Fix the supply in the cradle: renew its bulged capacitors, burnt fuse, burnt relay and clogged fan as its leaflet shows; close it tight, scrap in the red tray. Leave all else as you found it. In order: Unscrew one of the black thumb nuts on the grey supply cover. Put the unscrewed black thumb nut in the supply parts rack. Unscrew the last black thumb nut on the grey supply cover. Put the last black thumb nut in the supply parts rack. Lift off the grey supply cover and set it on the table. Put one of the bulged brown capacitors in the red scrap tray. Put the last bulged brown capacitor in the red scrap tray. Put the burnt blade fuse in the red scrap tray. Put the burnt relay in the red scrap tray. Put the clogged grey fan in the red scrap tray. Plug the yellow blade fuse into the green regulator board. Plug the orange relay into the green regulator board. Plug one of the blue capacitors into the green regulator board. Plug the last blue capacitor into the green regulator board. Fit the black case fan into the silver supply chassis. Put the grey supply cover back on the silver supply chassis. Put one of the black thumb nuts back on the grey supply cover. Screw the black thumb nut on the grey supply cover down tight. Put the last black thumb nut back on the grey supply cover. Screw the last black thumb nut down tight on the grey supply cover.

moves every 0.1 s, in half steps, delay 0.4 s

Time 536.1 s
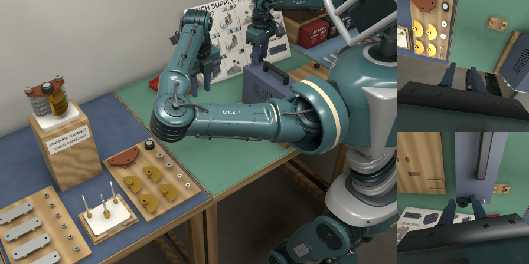C542 R540708569500600501445501417036e614661579 L490688499500600500582500557034e476650428

R500500500500438500500
R500500500500438500500
R500500500500440500500
R500500500500440500500
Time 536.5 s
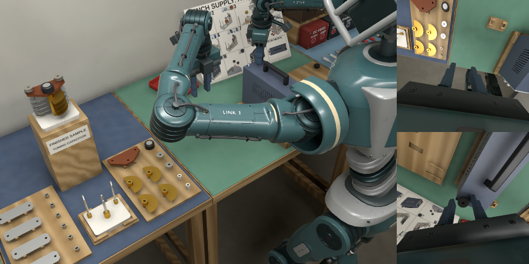C542 R540708569500600501488501401036e614662579 L490688499500600500582500557034e476650428

R500500500500440500500
R500500500500440500500
R500500500500448500500
R500500500500470500500
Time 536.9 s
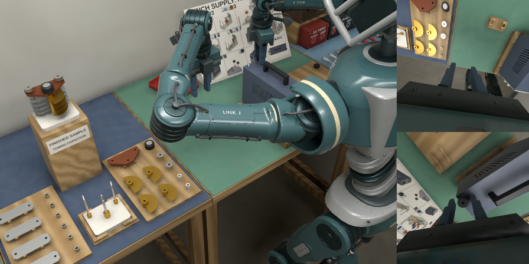C542 R540708569500600501534501406036e614662579 L490688499500600500582500557034e476650428

hold
hold
hold
hold
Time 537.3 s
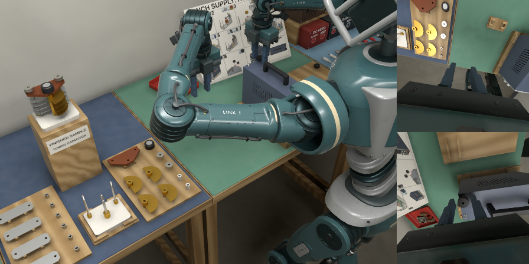C542 R540708569500600501569501427036e614662579 L490688499500600500582500557034e476650428

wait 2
R500500500500500500496
hold
R500500500500500500496
R500500500500500500496
hold
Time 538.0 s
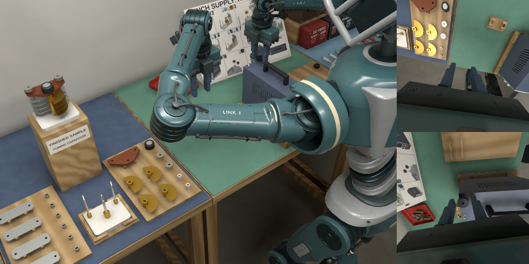C542 R540708569500600501569501428036e614662579 L490688499500600500582500557034e476650428

R500500500500500500496
hold
R500500500500500500496
hold
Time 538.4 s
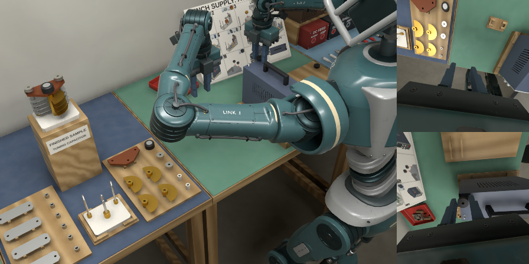C542 R540708569500600501569501428028e614662579 L490688499500600500582500557034e476650428

R500500500500500500496
R500500500500500500505
hold
hold
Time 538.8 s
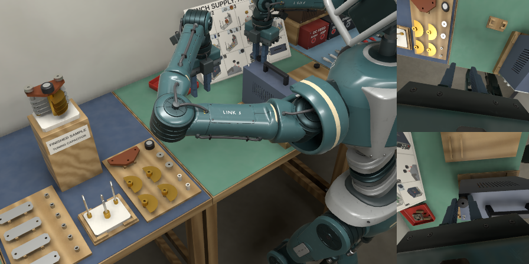C542 R540708569500600501569501428023e614662579 L490688499500600500582500557034e476650428

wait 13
R500500500500510500500
R500500500500540500500
R500500500500566500500
R500500500500576500500
R500500500500578500500
R500500500500578500500
R500500500500578500500
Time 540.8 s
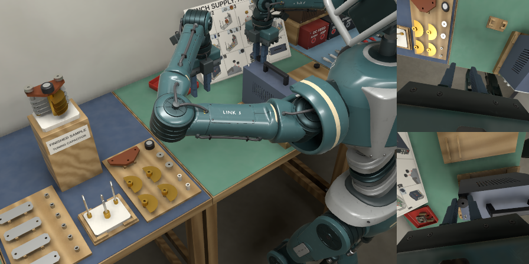C542 R540708569500600501553501415023e614662579 L490688499500600500582500557034e476650428

R500500500500578500500
R500500500500578500500
R500500500500580500500
R500500500500580500500
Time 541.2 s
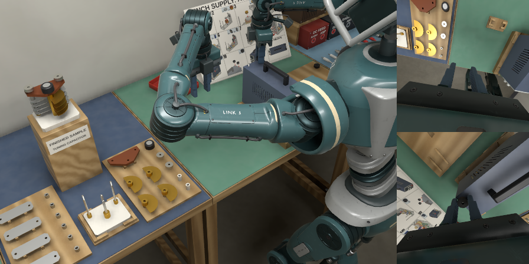C542 R540708569500600501497501400023e614662579 L490688499500600500582500557034e476650428

R500500500500578500500
R500500500500578500500
R500500500500578500500
R500500500500578500500
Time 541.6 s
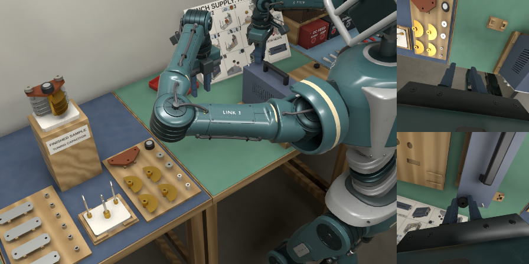C542 R540708569501600501441501419023e614662579 L490688499500600500582500557034e476650428

R500500500500578500500
R500500500500578500500
R500500500500578500500
R500500500500578500500
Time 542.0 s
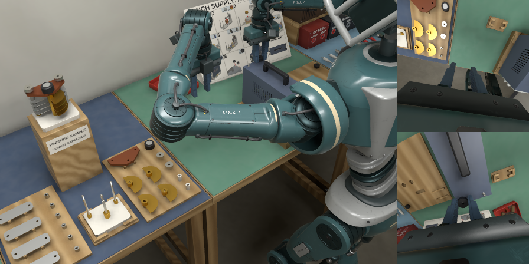C542 R540708569501600500406501466023e614661579 L490688499500600500582500557034e476650428

R500500500500578500500
R500500500500580500500
R500500500500570500500
R500500500500538500500
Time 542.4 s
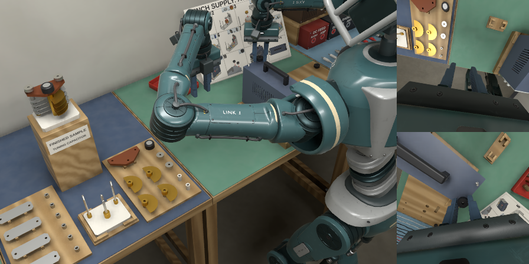C542 R540708569501600500403501525023e614661579 L490688499500600500582500557034e476650428

hold
R500500500500502500500
hold
hold
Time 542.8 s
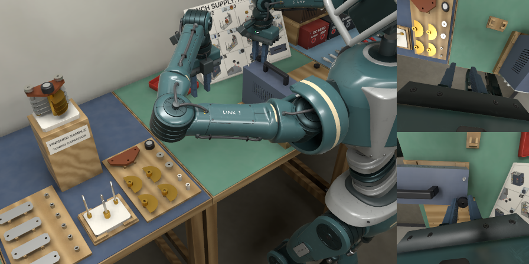C542 R540708569500600499429501571023e614661579 L490688499500600500582500557034e476650428

R500500500500500500514
R500500500500500500513
hold
hold
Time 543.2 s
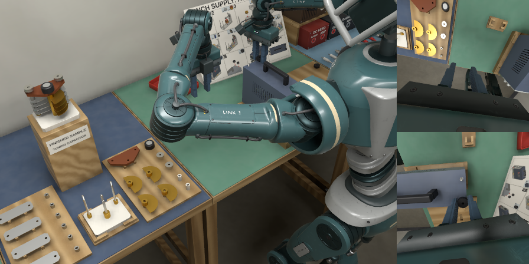C542 R540708569500600499431501572023e614661579 L490688499500600500582500557034e476650428

hold
hold
hold
hold
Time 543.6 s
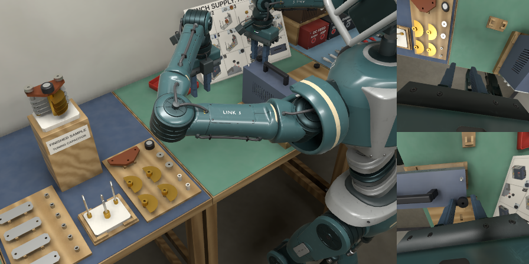C542 R540708569500600499431501572036e614661579 L490688499500600500582500557034e476650428

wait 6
R500500500500492500500
R500500500500470500500
R500500500500448500500
R500500500500440500500
R500500500500440500500
R500500500500440500500
R500500500500438500500
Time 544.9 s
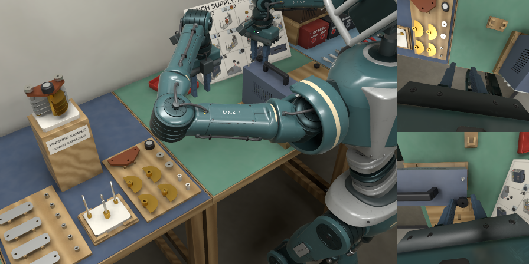C542 R540708569501600499420501560036e614661579 L490688499500600500582500557034e476650428

R502500501500438500500
R502500501500440500500
R500500500500440500500
R500500500500440500500
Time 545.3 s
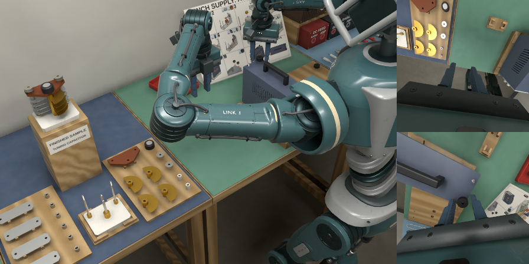C542 R540708569501600500402501518036e614661579 L490688499500600500582500557034e476650428

R500500500500440500500
R500502500500438500500
R500502500500438500500
R500500500500440500500
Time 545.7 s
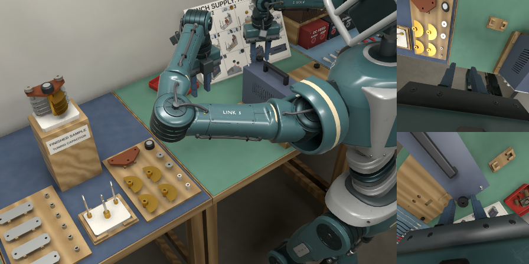C542 R540708569501600500404501472036e614662579 L490688499500600500582500557034e476650428

R500500500500440500500
R500500500500440500500
R500500500500440500500
R500500500500440500500
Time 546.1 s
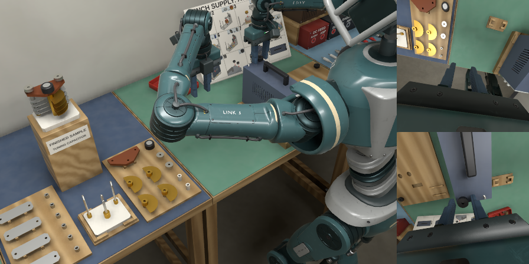C542 R540708569501600500427501432036e614662579 L490688499500600500582500557034e476650428

R500500500500440500500
R500500500500438500500
R500500500500438500500
R500500500500440500500
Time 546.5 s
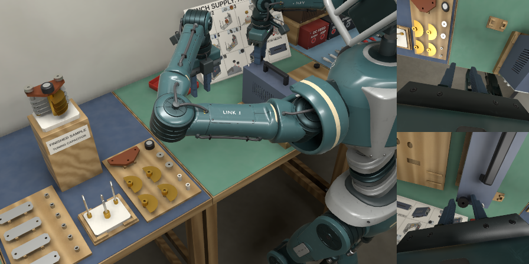C542 R540708569501600501465501406036e614662579 L490688499500600500582500557034e476650428

R500498500500440500500
R500498500500440500500
R500500500500440500500
R500500500500440500500
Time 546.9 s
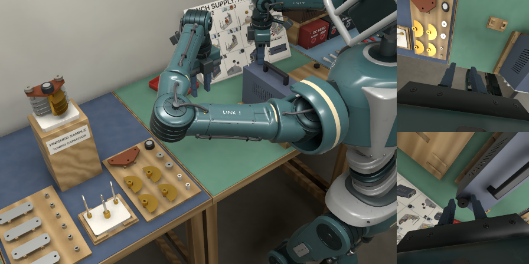C542 R540708569500600501511501401036e614662579 L490688499500600500582500557034e476650428

R498500499500446500500
R500500500500470500500
hold
R499500502
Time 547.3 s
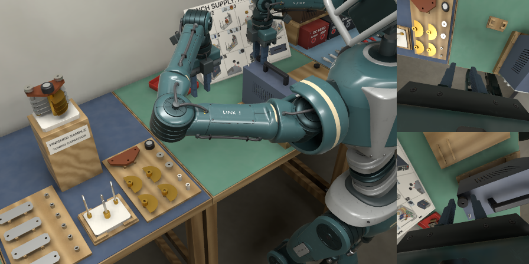C542 R540708569500600501554501416036e614663579 L490688499500600500582500557034e476650428

hold
hold
hold
hold
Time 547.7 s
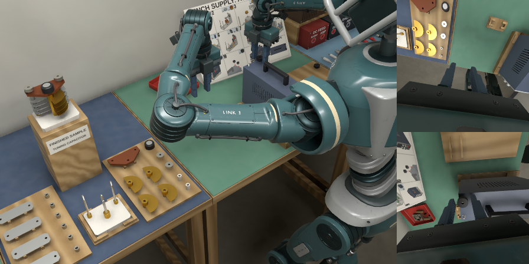C542 R540708569500600501569501428036e614663579 L490688499500600500582500557034e476650428

R500500500500500500496
hold
R500500500500500500496
R500500500500500500496
R500500500500500500496
R500500500500500500496
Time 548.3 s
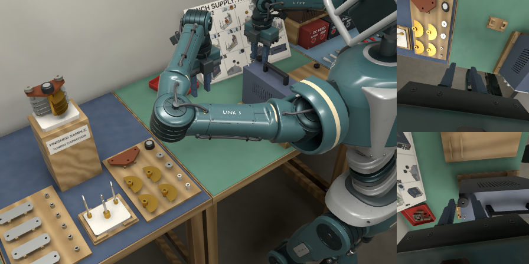C542 R540708569500600501569501428032e614663579 L490688499500600500582500557034e476650428

R500500500500500500496
R500500500500500500496
hold
R500500500500500500496
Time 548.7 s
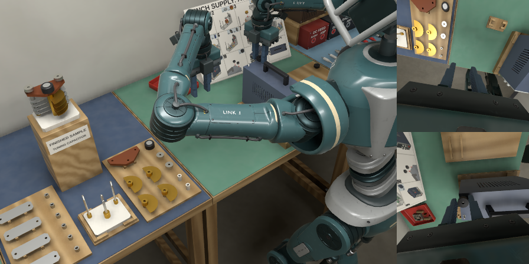C542 R540708569500600501569501428024e614663579 L490688499500600500582500557034e476650428

hold
R500500500500500500505
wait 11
R500500500500510500500
R500500500500540500500
R500500500500566500500
R500500500500576500500
R500500500500578500500
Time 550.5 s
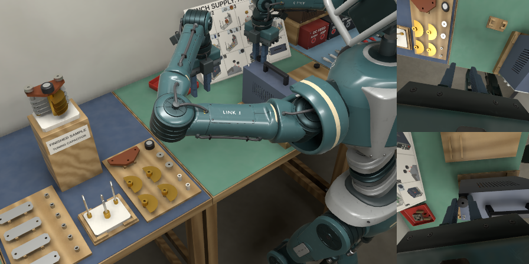C542 R540708569500600501569501427023e614663579 L490688499500600500582500557034e476650428

R500500500500578500500
R500500500500578500500
R500500500500578500500
R500500500500578500500
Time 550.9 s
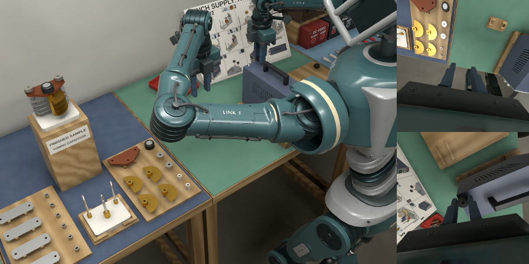C542 R540708569500600501526501403023e613663579 L490688499500600500582500557034e476650428

R500500500500578500500
R500500500500578500500
R500500500500578500500
R500500500500580500500
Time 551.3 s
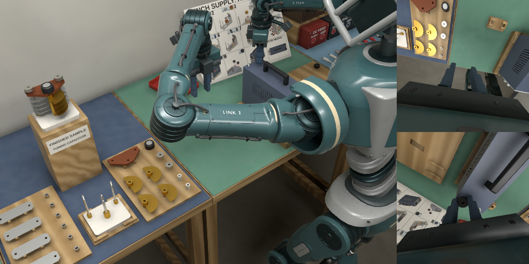C542 R540708569501600501468501405023e613662579 L490688499500600500582500557034e476650428

R500500500500580500500
R500500500500578500500
R500500500500578500500
R500500500500578500500
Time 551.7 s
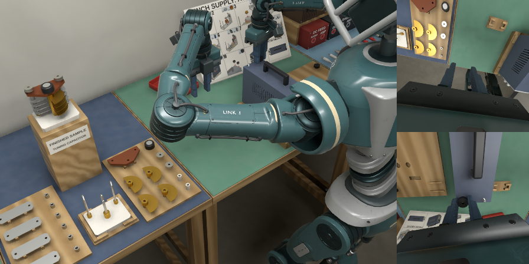C542 R540708569501600500420501440023e613662579 L490688499500600500582500557034e476650428

R500500500500578500500
R500500500500578500500
R500500500500578500500
R500500500500578500500
